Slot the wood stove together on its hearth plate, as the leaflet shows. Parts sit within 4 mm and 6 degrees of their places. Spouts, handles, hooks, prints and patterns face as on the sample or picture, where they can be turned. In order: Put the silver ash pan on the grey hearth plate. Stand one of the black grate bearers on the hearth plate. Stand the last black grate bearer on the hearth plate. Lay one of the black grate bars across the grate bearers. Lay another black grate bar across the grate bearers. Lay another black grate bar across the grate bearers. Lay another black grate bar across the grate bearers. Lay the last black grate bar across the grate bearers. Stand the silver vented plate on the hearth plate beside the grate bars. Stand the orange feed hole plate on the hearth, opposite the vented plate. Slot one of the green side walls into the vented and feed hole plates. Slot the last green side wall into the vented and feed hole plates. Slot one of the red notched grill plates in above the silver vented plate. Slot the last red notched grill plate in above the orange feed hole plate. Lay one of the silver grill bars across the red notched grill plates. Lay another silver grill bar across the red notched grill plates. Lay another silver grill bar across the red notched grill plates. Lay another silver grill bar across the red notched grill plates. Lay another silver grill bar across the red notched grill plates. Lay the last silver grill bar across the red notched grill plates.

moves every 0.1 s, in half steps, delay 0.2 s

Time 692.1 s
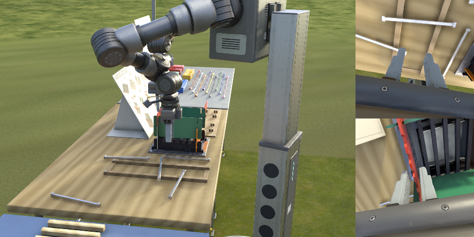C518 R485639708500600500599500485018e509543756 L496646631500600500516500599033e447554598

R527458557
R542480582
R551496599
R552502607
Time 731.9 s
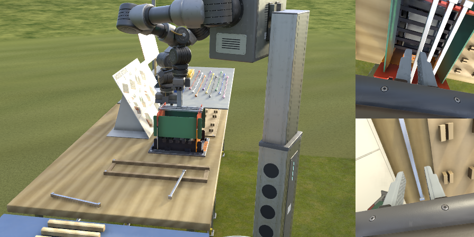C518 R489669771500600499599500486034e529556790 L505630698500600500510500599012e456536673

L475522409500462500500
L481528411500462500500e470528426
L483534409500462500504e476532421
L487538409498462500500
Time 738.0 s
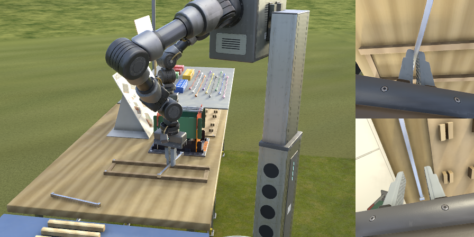C518 R489669771500600500599500486034e529556790 L497663616503600507411500546007e466557564

L473454588498538500500
L479454589498540502500
L485454587498538502500
L491452589498538502500
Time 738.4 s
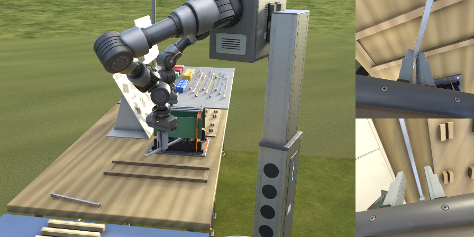C518 R489669771500600500599500486034e529556790 L490653634505600505427500568007e453555583

L497454586498538502500
L503454588498540502500e475466636
L509454588498540502500
L515454585498538504500
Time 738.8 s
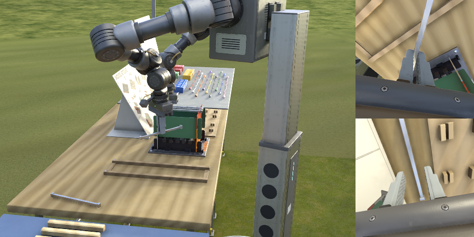C518 R489669771500600500599500486034e529556790 L488644651504600503448500585007e445551607

L521452585498538504500
L527452587498538502500e511456626
L531456586500538502500e519438627
L537468586500538502500e531446625
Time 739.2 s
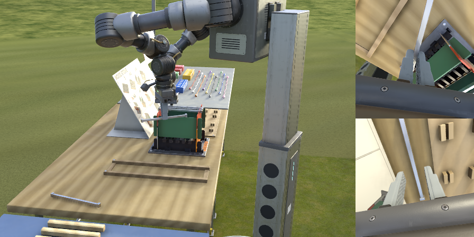C518 R489669771500600499599500486034e529556790 L491635669502600501473500596007e443544633

L543480584500538504500
L548496582500536502500
L546508572500532502500
L537514552502524500500
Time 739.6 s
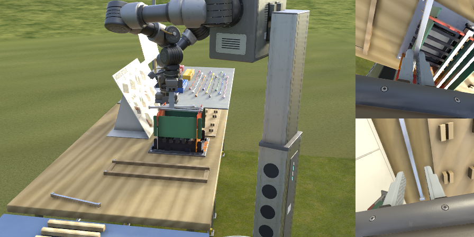C518 R489669771500600499599500486034e529556790 L498629686500600500499500600007e448535658

L526512535502516500500
L511506517
L504502506
L500500500500500500500
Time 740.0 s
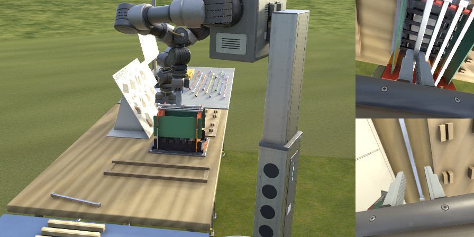C518 R489669771500600499599500486034e529556790 L505632696500600500514500599007e455537671

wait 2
L500508498
L502518498
L502524498
L500524500
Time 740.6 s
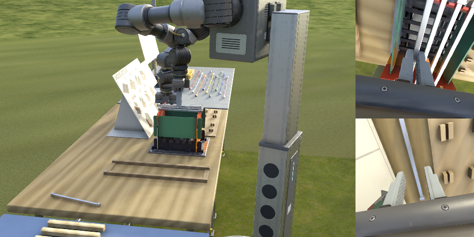C518 R489669771500600499599500486034e529556790 L505632696500600500515500599007e456538672

L500520500
L500514500
hold
hold
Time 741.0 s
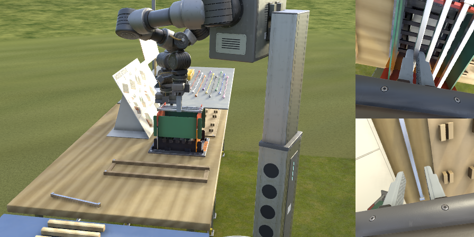C518 R489669771500600499599500486034e529556790 L505637696500600500515500599007e456542671

L500500500
hold
hold
hold
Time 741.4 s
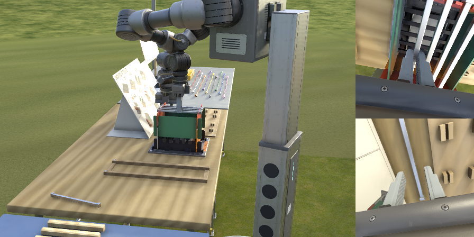C518 R489669771500600499599500486034e529556790 L505638696500600500515500599007e457543671

L500500498500502500510
L500500498500502500505
L500500500500500500500
hold
L502500500
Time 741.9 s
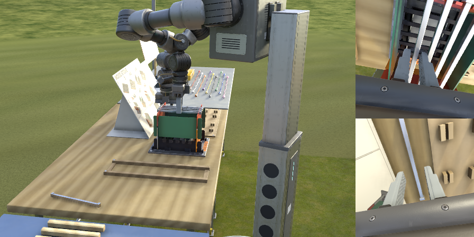C518 R489669771500600499599500486034e529556790 L505638696500600500516500599013e457543671

hold
hold
hold
L500480500
